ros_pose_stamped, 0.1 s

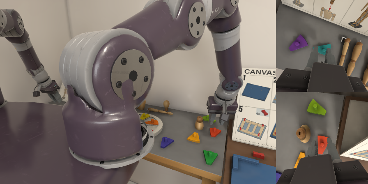R 568 -377 57, 44 8 -90, 20 -98 1, 29. L 546 468 66, 46 1 -89, 2 -100 0, 22. Base. Camera -139 -314 383, 89 36 -29, 37 -93 -2
right_pose: {position: {x: 0.5679, y: -0.3771, z: 0.0567}, orientation: {x: -0.969, y: -0.098, z: -0.228, w: 0.019}}
right_gripper: {position: 0.0294}
left_pose: {position: {x: 0.5457, y: 0.4684, z: 0.0660}, orientation: {x: -0.972, y: -0.012, z: -0.234, w: 0.003}}
left_gripper: {position: 0.0224}
base: {forward: 0.0000, left: 0.0000, turn_left: 0.000}

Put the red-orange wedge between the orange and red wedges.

right_pose: {position: {x: 0.5687, y: -0.3750, z: 0.0338}, orientation: {x: -0.968, y: -0.098, z: -0.228, w: 0.019}}
right_gripper: {position: 0.0307}
left_pose: {position: {x: 0.5459, y: 0.4683, z: 0.0659}, orientation: {x: -0.972, y: -0.012, z: -0.234, w: 0.003}}
